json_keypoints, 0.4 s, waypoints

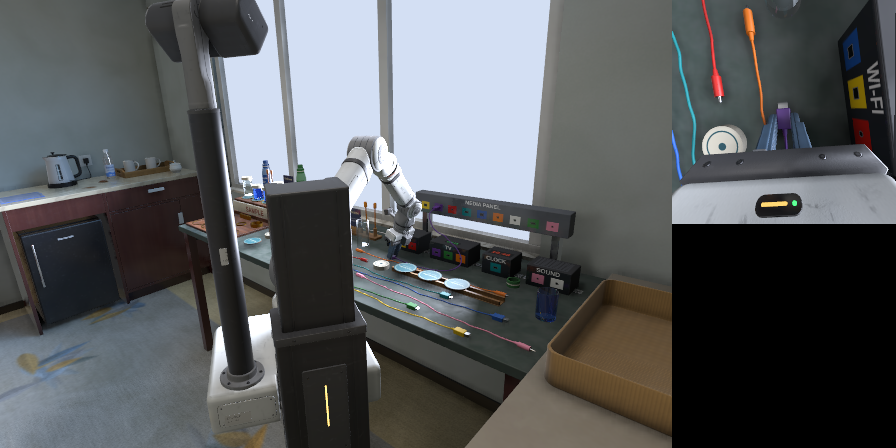R 581 -411 17, 33 17 -93, 47 -89 0, 19. Base. Camera -815 88 615, 93 -19 -30, -22 -97 -6
{"arm": {"points": [541.6, -432.4, 128.7, 572.4, -394.3, 17.5, 590.4, -428.6, 17.4]}, "base": [0.0, 0.0, 0.000]}

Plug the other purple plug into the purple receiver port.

{"arm": {"points": [512.1, -436.7, 281.0, 556.6, -420.2, 169.8, 558.0, -449.9, 169.9]}, "base": [-0.1, 0.0, 0.000]}
